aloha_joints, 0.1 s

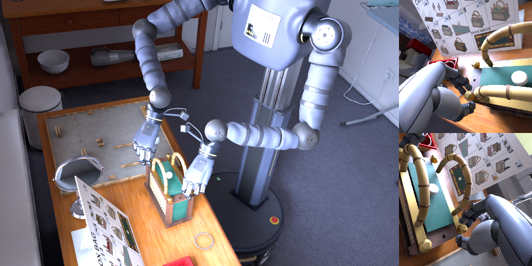R joints 54 32 -86 91 28 -51 55, 552 -76 147, 0 0 -100, 93 36 0, 21, tips 15 28 124, 23 65 126, 7 65 125, -10 40 66, -22 39 59. L joints 21 16 -39 94 -4 -78 55, 548 124 148, 0 0 -100, -97 -26 0, 20, tips 15 -29 124, 24 -64 125, 6 -65 126, -10 -40 66, -22 -39 59. Torso joints 899. Base. Camera 1247 684 1202, -58 -46 -67, -68 73 9
[0.370, 0.274, -0.685, 1.636, -0.072, -1.368, 0.954, 0.21, 0.015, -0.029, 0.124, 0.024, -0.064, 0.125, 0.006, -0.065, 0.126, -0.010, -0.040, 0.066, -0.022, -0.039, 0.059, 0.937, 0.556, -1.496, 1.588, 0.490, -0.883, 0.966, 0.22, 0.015, 0.028, 0.124, 0.023, 0.065, 0.126, 0.007, 0.065, 0.125, -0.010, 0.040, 0.066, -0.022, 0.039, 0.059, 0.899, 0.000, 0.000, 0.000]

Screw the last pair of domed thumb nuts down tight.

[0.370, 0.267, -0.682, 1.633, -0.083, -1.376, 0.966, 0.11, 0.015, -0.034, 0.124, 0.024, -0.060, 0.125, 0.006, -0.059, 0.125, -0.010, -0.040, 0.066, -0.021, -0.039, 0.059, 0.944, 0.557, -1.502, 1.589, 0.496, -0.880, 0.948, 0.11, 0.015, 0.033, 0.124, 0.023, 0.059, 0.126, 0.007, 0.060, 0.125, -0.010, 0.040, 0.065, -0.021, 0.039, 0.059, 0.899, 0.000, 0.000, 0.000]
